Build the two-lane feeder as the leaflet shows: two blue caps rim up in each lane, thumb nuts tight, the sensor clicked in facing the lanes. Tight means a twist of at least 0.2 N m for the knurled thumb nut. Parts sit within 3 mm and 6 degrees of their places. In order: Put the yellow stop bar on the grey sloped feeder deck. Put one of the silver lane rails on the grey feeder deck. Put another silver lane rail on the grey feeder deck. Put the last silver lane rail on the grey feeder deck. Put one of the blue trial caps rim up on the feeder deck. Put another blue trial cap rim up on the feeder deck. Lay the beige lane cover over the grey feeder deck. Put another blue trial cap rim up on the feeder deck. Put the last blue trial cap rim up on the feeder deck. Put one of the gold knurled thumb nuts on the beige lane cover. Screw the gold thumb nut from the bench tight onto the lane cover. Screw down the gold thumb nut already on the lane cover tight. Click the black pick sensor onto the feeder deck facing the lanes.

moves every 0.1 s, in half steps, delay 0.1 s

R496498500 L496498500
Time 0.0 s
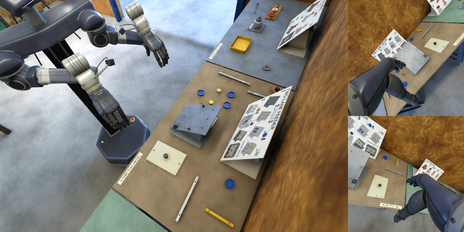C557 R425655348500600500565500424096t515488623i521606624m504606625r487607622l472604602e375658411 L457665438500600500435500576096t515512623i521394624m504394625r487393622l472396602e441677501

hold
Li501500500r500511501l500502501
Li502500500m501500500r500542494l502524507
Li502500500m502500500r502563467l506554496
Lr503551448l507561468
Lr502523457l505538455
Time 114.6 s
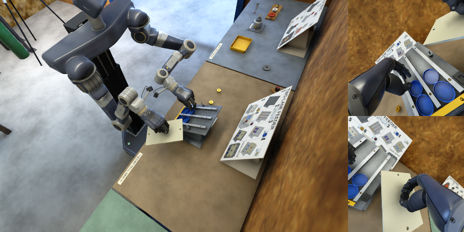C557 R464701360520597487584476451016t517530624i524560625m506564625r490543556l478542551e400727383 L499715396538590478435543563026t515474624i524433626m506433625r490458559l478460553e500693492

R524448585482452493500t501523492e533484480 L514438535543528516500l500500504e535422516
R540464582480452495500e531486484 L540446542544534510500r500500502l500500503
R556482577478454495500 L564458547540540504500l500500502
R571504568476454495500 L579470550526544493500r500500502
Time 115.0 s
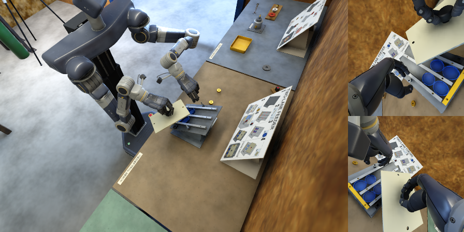C557 R473693377530594481594468488016t516530624i524560625m506564625r490543556l478542551e406724380 L507704405529596500452514587031t515476624i524430625m506431625r490459563l478460557e506676500

R577524554476454495500 L585482553509548484500r500500502l501500501
R578538542476456495500 L581496550495546482500r500500502l501500501
R574544534476460495500 L574504544485540481500
R565548519482470497500 L558512535481534485500r500501501l500501501e452528576
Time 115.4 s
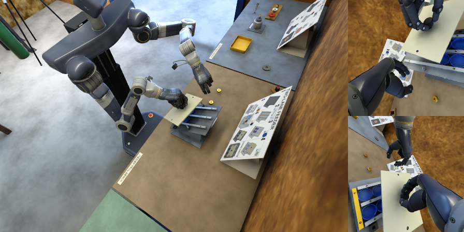C557 R491700387539588475591467525016t516530624i524560625m506564625r490543556l478542551e404725382 L525702415539591488485519597031t515476624i524430625m506431625r490459565l479461559e499678522

R552548507488480497500 L547518527483526489500r500501501
R532540498494490498500 L535520514488516491500
R517528491 L524518505492510494500
R505514490500500498500 L508512500
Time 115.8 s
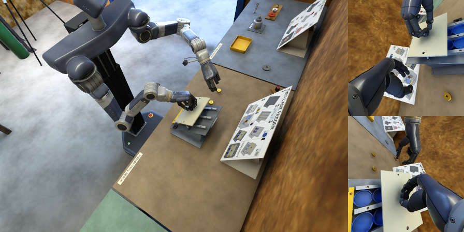C557 R500708388542587474588468536016t516530624i524560625m506564625r490543556l478542551e402726383 L534706418542587473500529596031t515476624i524430625m506431625r490460566l478461560e493682530

R498504496t500524491i497489496 L500504500
hold
hold
L496498500
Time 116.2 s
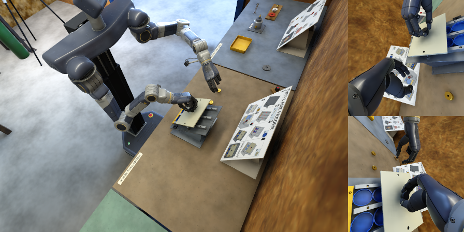C557 R500709387543586473588468536016t515530624i523561625m506564625r490543556l478542551e401726383 L535707419542586473501530595031t515476624i524430625m506431625r490460566l478461560e492683530

hold
R496498498
R496498496 L494498498
hold
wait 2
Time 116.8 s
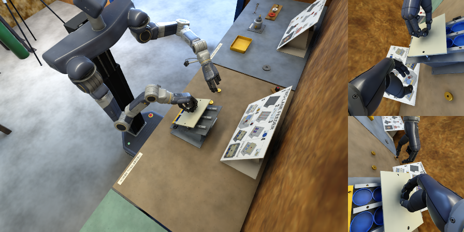C557 R500709387543586473588468536016t515530624i523561625m506564625r490543556l478542551e401726383 L534706418542587473501530596031t515476624i524430625m506431625r490460566l478461560e492683530

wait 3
R498500500496500502500
R498502500494500504500
R498502500
R498504500498498500500
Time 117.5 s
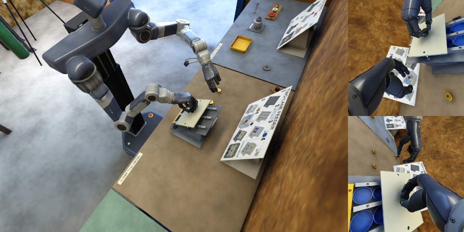C557 R500709387541586471588470537016t515530624i523561625m506564625r490543556l478542551e402726382 L534706418542587473501530596031t515476624i524430625m506431625r490460566l478461560e492683530

R500508498498498500500
R502512496
R504512496
R504510496
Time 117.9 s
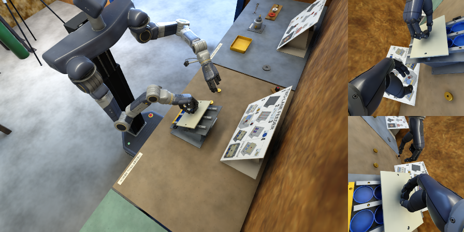C557 R501712386541586471588471538016t515530624i523561625m506564625r490543556l478542551e401726383 L534706418542587473501530596031t515476624i524430625m506431625r490460566l478461560e492683530

R500506498
hold
hold
Rt500523491
R498500500 L496500500t500503500i500496500m500496500
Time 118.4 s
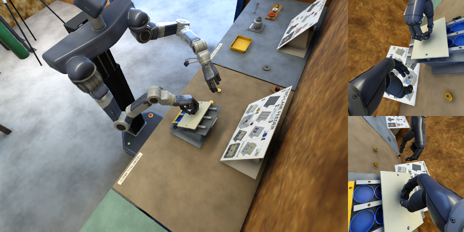C557 R501713386541586471588471538016t515530624i523560625m506564625r490543556l478542551e401726383 L534706418542587473501530596031t515476624i524430625m506431625r490460566l478461560e492683530

R502506496 L498512502504500504500
R504514494t500518494i499492497m500490496 L498530504507502510500
R502510496t500506499i500497500m500497499 L498554504515506521500
Rt500499500i500501500m500501500 L500574508522508531500e521490473
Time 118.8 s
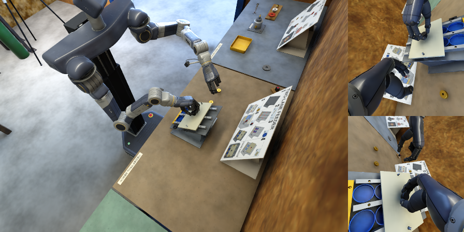C557 R502715385541586471588471537017t515529624i524561625m506564625r490543556l478542551e400727383 L534714419534591478500524597037t515479624i524427625m506427625r490460566l478461560e493683528

R498496500t500498500i500502500m500502500 L501584510526508535500e526490463
R496494502t500497500i499504500m500503500 L501584512526508535500
R488480507t500497500i500504500m500504500 L499572514522508533500
R479466509t500496500i500505500m500504500r500498502l500499502 L499558512519506527500
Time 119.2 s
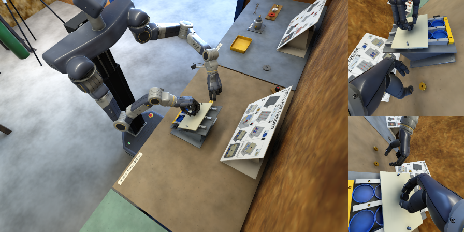C557 R502713386541586471588471538025t515526624i523565625m506567625r490543556l478542551e401726383 L534732423507600494503505600037t515479624i524426625m506427625r490460566l478461560e498683520

R474460501t500498500i500504500m500502500r500499504l500499503 L498542508511504515500
R471462484r500498507l501498506 L498530504506502506500
R464468452500498500500i500502500m501500500l500500504 L498516502
R460474420r500500504l500500502
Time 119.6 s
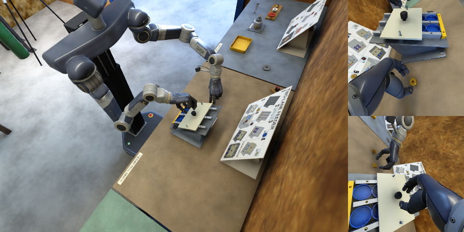C557 R496705382542586471588471538030t514524624i523569625m506570625r490541562l478540556e402725381 L534739424500600500505500600037t515479624i524426625m506427625r490460566l478461560e499685516

R461484398502496500500r500500502l500500502
R464492390r500500502
R470498392500498502500
R475504399500498502500r500500502l500500501
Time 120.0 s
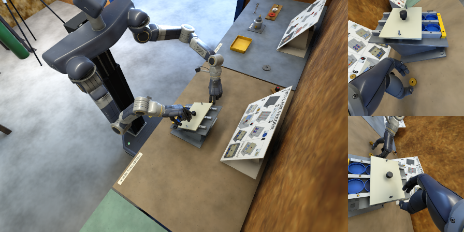C557 R488703359542586472587471540030t514524624i523569625m507569625r490541565l478540558e399724375 L534739424500600500504500600037t515479624i524426625m506427625r490460566l478461560e499685517

R481508413r500499501l500500501
R486510429500498500500
R491510451
R496508470l501499501
